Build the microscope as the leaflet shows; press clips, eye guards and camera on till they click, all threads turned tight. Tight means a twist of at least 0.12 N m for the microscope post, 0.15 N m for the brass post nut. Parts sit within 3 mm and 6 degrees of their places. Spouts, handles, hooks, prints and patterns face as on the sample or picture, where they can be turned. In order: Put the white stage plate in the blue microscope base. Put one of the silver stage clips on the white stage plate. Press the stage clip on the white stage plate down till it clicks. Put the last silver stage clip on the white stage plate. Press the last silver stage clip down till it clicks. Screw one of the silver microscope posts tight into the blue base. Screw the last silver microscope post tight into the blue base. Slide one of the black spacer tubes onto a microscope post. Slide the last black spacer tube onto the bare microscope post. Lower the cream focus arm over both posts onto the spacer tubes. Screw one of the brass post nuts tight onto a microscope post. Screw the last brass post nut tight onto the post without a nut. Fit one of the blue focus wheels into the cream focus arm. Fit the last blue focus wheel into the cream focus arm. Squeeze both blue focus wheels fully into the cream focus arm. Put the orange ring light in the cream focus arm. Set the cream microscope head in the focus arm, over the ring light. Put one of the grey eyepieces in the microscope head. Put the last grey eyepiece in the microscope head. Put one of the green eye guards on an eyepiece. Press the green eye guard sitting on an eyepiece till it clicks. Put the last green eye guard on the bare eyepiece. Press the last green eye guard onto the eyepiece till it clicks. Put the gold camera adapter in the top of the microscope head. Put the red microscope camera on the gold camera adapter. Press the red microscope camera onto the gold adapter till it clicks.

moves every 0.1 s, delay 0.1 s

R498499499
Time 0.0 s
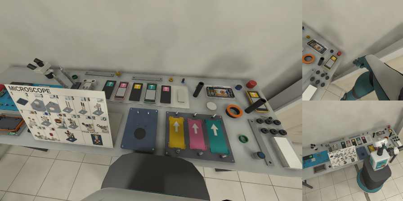C556 R673545292500600500510500600096t515488623i521606624m504606625r487607622l472604602e627541219

hold
Ri501500500r500489501l500498501
Ri502500500m501500500r500458494l502476507
Rm502500500r502436467l506446496
Rm502500500r503448447l507438468
Ri501500500r502475456l504461454
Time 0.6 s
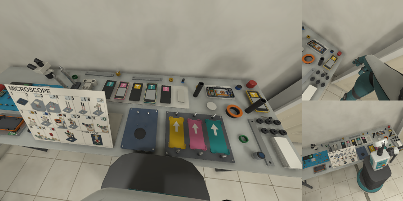C556 R673545292500600500510500600096t515488623i523605624m505606625r488551604l476564606e627541219

Rl502488462
hold
Rt500501500i500499500m500499500r500501495l501500494
R494498507501503501500t500512501i500485501m500488500l500500498e501509505
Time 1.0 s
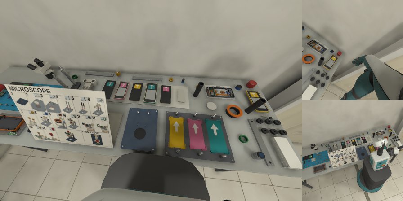C556 R673545292500600500510500600096t515488623i524605624m506606625r490539571l479539561e627541219

R488498519503507503500i500485501e501511507
R481498532506511505500t500513501m500488500e501508507
R476499540507514506500t500506500m500495500e501514510
R473500544508517506500t500502500m501500500e501529528
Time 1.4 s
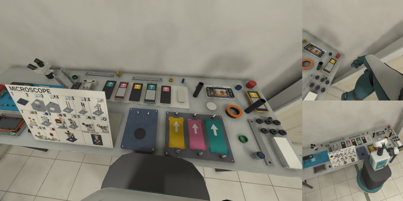C556 R668545300496600505520496598076t515501624i524590625m506593625r490540567l478539560e627545222

R472499548509517507500t500511500i500495500m500496500r500500498l501500499e498541544
R473499549509517507500t500501500i500499500m500497500r500500499l501500500
R473498548509517507500m500497500
R473498545508517507500i500502500
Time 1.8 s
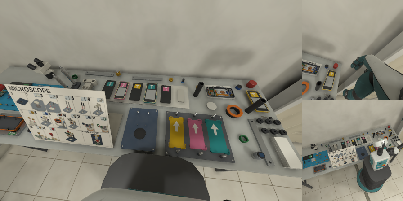C556 R658546319489598518542488590067t515507624i524588625m506590625r490540566l479539559e625559240

R475498540507515506500
R480498533506512505500i500501500
R485499525505510503500
R490498514503506502500
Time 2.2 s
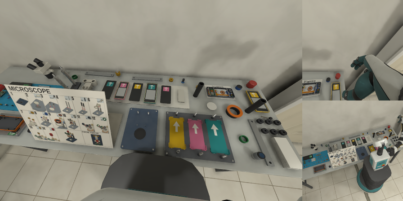C556 R649545334486595529559485579071t515504624i524589625m506590625r490540566l479539559e619567257

R495498505
hold
hold
hold
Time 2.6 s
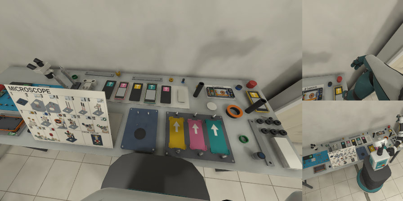C556 R648545337486594531562484577071t515504624i524590625m506590625r490540566l479539559e617568259

hold
hold
R498497499
R497496498
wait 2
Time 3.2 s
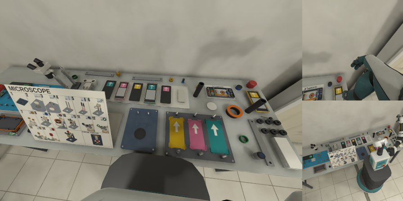C556 R648545337486594531562484577071t515504624i524590625m506590625r490540566l479539559e617568259

hold
hold
B496504504
B490513513
B481523524
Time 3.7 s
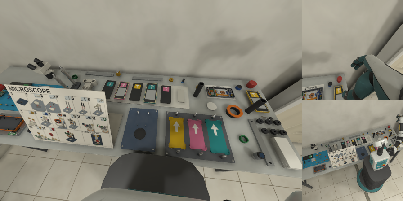C556 R647545336486594531562484577071t515504624i524590625m506590625r490540566l479539559e617568259

B473533533
B466540539
B462545544
R500499499 B460546547
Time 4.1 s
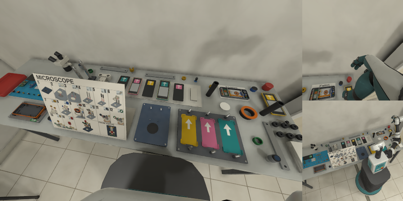C556 R646545336486594531562484577071t515504624i524590625m506590625r490540566l479539559e614568259

B460546548
B462544546
B466539540
B473532533
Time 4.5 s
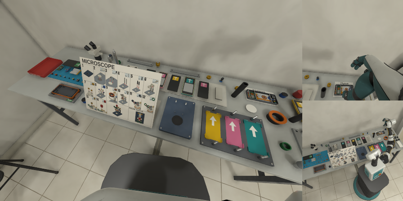C556 R648545336486594531562484577071t515504624i524590625m506590625r490540566l479539559e615568260

B480524525
B488515515
hold
hold
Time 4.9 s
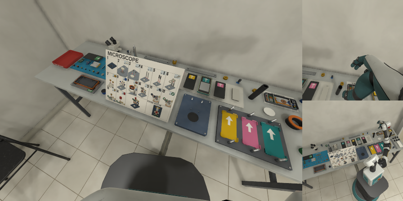C555 R649545337486594531562484577071t515504624i524590625m506590625r490540566l479539559e619568260

hold
hold
hold
hold
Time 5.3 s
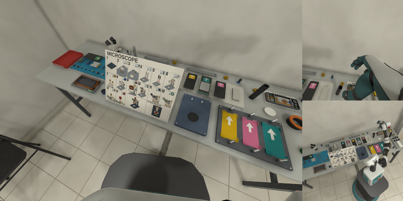C556 R647545337486594531562484577071t515504624i524590625m506590625r490540566l479539559e617568259

hold
hold
hold
hold
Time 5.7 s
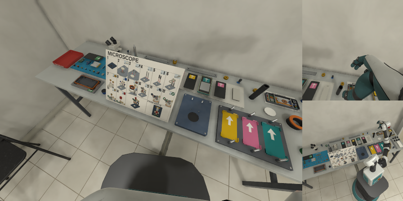C556 R647545337486594531562484577071t515504624i524590625m506590625r490540566l479539559e617568260

hold
R502512497498503500500
R506529496497505499500
R511545494495508499500
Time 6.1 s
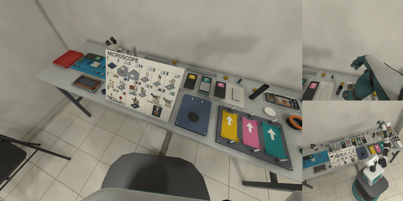C556 R648548336486594530564485576071t515504624i524590625m506590625r490540566l479539559e619570255

R513551493494509499500
R513555493494510499500
R513556494494510499500
R513556494493510499500
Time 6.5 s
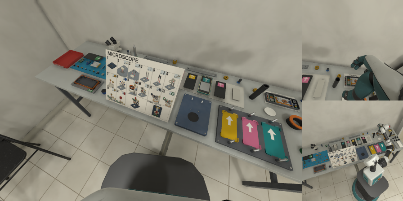C556 R654569334491597524572490568071t515504624i524590625m506590625r490540566l479539559e622574242

R514556494493510499500
R514556494493510499500
R514557494494510498500
R514556493494510498500
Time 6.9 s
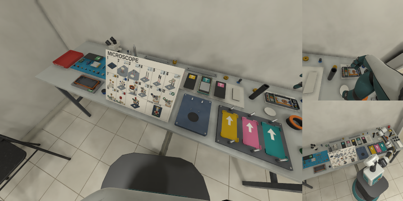C556 R659588332494598517580494560071t515504624i524590625m506590625r490540566l479539559e620579239

R514556493493510498500
R514557493493510499500
R513555494493510499500
R512552495494510499500
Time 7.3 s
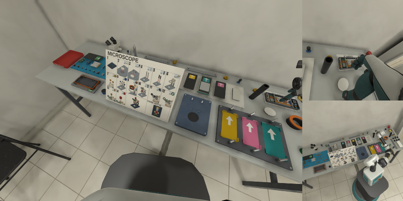C556 R666614329498600508588498548071t515504624i524590625m506590625r490540566l479539559e612593243

R511546495495509498500
R509536495496507498500
R506525496497505499500
R503512498
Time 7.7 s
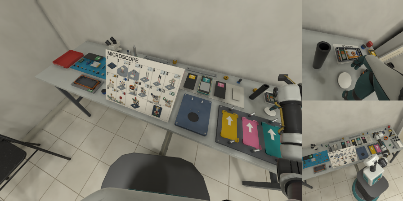C556 R670631327500600501592500538071t515504624i524590625m506590625r490540566l479539560e606599248

R500504499
hold
hold
hold
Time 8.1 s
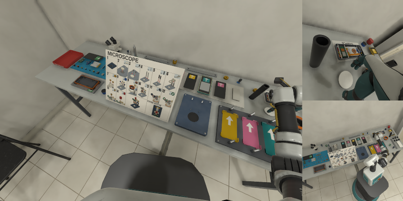C556 R671634327500600500593500537071t515504624i524590625m506590625r490540566l479539560e606600249

R501506499
R502514499
R502519499499500500500
R500515499
R499508499
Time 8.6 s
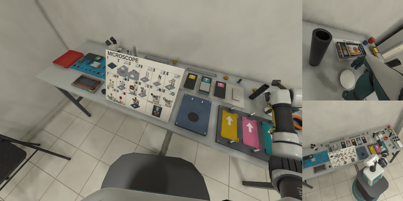C556 R672639327500600500593500537071t515504624i524590625m506590625r490540566l479539560e604601251

hold
hold
R499498499
hold
hold
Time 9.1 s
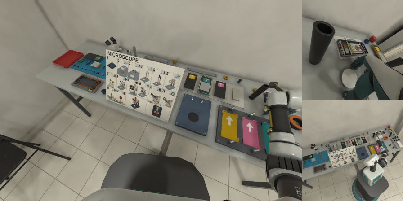C556 R672641327500600499593500537071t515504624i524590625m506590625r490540566l479539560e603601251

R499499499
hold
R499500499
hold
R499500499
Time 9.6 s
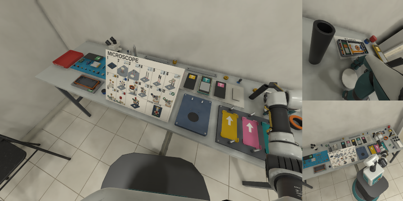C556 R672642327500600499593500537071t515504624i524590625m506590625r490540566l479539560e603602251

R499500499
R499501499
hold
R499502499
R499498499500500500500
hold
Rm500501501
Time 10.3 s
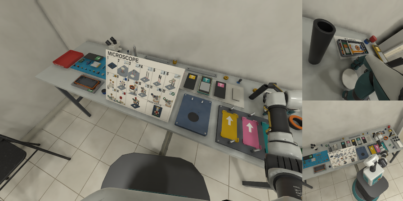C556 R672642327501600500593500537071t515504624i524590625m506589625r490540566l479539560e603602251

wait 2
Rm500502500
Rt500506500i500495500m500495500
hold
Ri500495500
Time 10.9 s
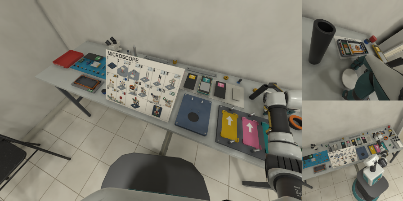C556 R672642327501600500593500537064t515508624i524586625m506587625r490540566l479539560e603602251

Rt500505500i500495500m500495500
Rt500505500i500495500m500495500
Ri500495500m500495500
Rt500504500i500495500m500495500
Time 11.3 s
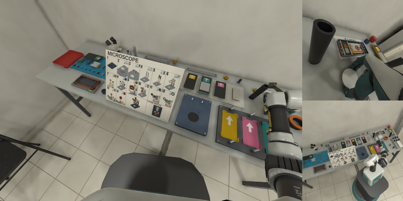C556 R672642327501600500593500537055t515512624i524581625m506582625r490540566l479539560e603602251

R498499499t500499500i500501500m500495500
Ri500501500m500495500
Rt500501500i500499500m500499500
R499500499t500507500i500496500m500498500r500500499l500500499
Rt500510499i500495499m500498499r500500497l500500497
Rt500509499
Rm500496499r500500497l501500497
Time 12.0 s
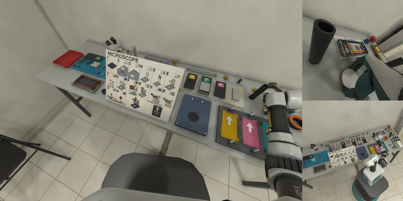C556 R672642327501600500593500537053t515512624i524580625m506580625r490540565l479539558e603602251

Ri499496500r500500497l501501498
Rt501508500l501501498
Rm500497500r500500497l500500498
Rr500501497l500500498
hold
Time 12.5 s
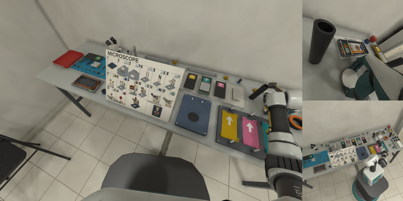C556 R672642327500600500593500537052t515512624i524580625m506580625r490540560l479540554e603602251

hold
R499496499r500501499l500501499
R499493499
R499489499
R499486499
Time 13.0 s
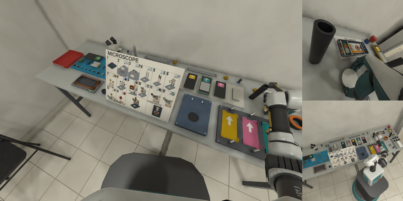C556 R672641327500600499593500537052t515513624i524580625m506580625r490541558l478541552e603601250

R498479499
R498474499
R499473499
R500478499
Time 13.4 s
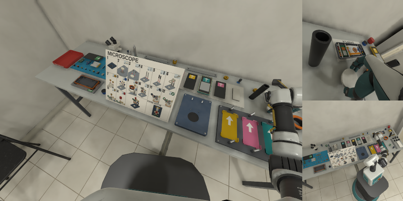C556 R672634327500600500593500537052t515513624i524580625m506580625r490541558l478541552e606599250

R499486499
hold
hold
hold
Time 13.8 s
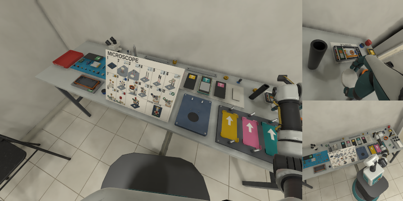C556 R672630327500600500593500537052t515513624i524580625m506580625r490541558l478541552e606598250

R499497499
R499492500e499494502
R499482500501500500500e498485503
R499472500e497476503
R499468498e497473504
R498472498e496474504
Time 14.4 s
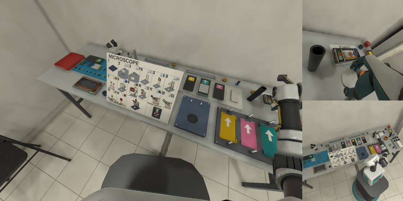C554 R672628329500600501593499537052t515513624i524580625m506580625r490541558l478541552e606597253

R498475499e495475505
R499479500e494475505
R499485499e494477504
hold
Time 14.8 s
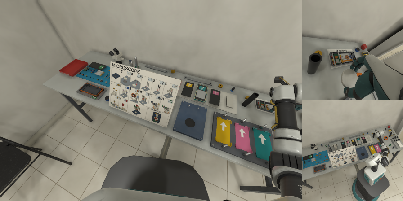C553 R672629333500600500593500537052t515513624i524580625m506580625r490541558l478541552e605598257

hold
hold
hold
hold
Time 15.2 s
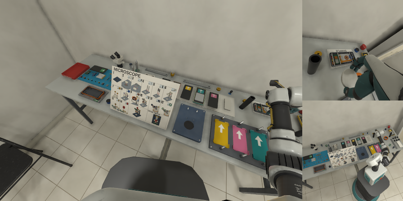C552 R672632334500600500593500537052t515513624i524580625m506580625r490541558l478541552e604599259

R489497498500495500500
R478499497500489500500
R467502496500483500500t499508500i500496500r500501499
R461503496500481500500
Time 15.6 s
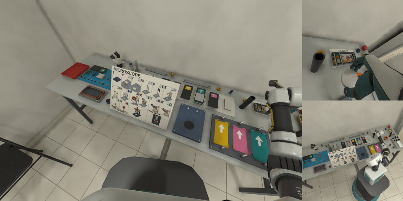C552 R667633333500600500589500545052t515513624i524580625m506580625r490541558l478541552e605601251

R458503496500479500500
R458503497500479500500
R459503497500479500500
R458503497500479501500
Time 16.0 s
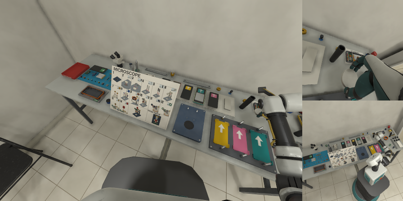C552 R654634332501600500576499565052t514513625i524580626m506580625r490542557l478541552e607603242

R458503497500478501500t501508499
R459503497500478501500
R459503497500479500500
R459503497500479500500
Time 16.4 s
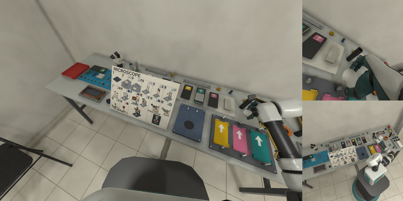C552 R637637331501600500552500586052t514513625i524580626m506580625r490542557l478541552e609602231

R458503497500479500500
R459503497500479501500
R459503497500479501500
R459504497500479501500
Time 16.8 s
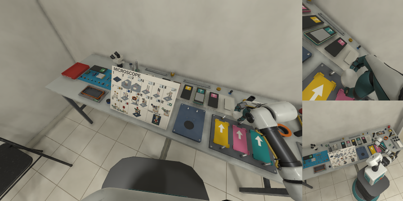C552 R621638330501600500526500596052t514513625i524580626m506580625r490542557l478541552e609603227

R458504498500479500500
R459503498500479500500t502508499
R459503497500479500500
R459503497500479500500
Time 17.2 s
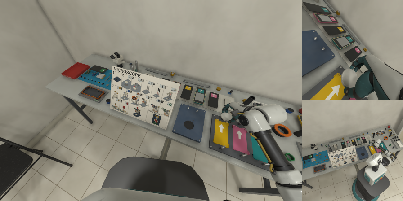C552 R606640329501600500499500600052t515513624i524580626m506580625r490542557l478541552e604608226

R458504497500479500500
R458504498500478501500
R459503498500478501500
R459503498500479500500
